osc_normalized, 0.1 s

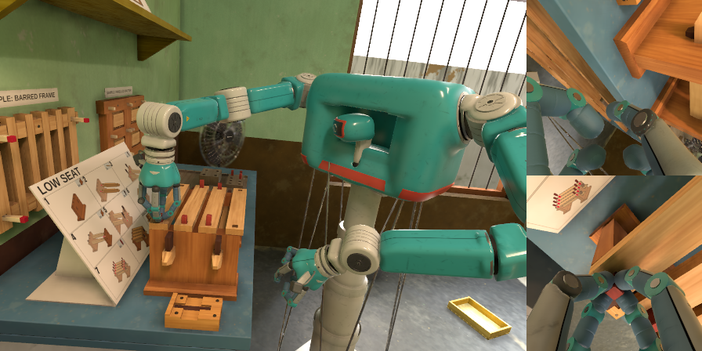R 614 -152 188, 1 -1 -100, -81 58 -1, 6, tips 0 -9 122, 9 0 123, 0 10 122, -10 0 123. L 432 69 79, 20 -71 -68, 81 -27 52, 6, tips 0 0 123, 19 0 91, 0 -19 91, -19 0 91. Base. Camera 866 456 505, -64 -70 -31, -76 65 10

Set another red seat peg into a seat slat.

[0.001, 0.000, 0.010, 0.000, 0.000, 0.000, 1.00, 0.000, -0.044, 0.031, 0.069, 0.006, 0.044, 0.000, 0.062, 0.037, -0.075, 0.006, 0.043, 0.000, 0.000, 0.000, 0.000, 0.000, 0.000, 0.91, 0.000, 0.000, 0.000, 0.000, 0.000, 0.000, 0.000, 0.000, 0.000, 0.000, 0.000, 0.000, 0.000, 0.000, 0.000]
